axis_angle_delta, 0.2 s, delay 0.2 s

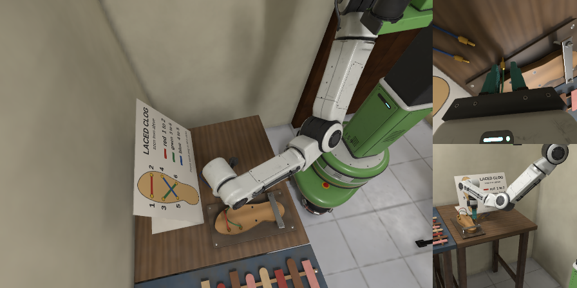R 726 294 47, -18 2 -98, -94 29 18, 26. Base. Camera 772 520 790, -2 -53 -85, -98 16 -7

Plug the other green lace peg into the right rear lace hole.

position: 1.2 0.2 0.2; rotation: 0.48 0.77 0.43 13.3
base: 0.0 0.0 0.0
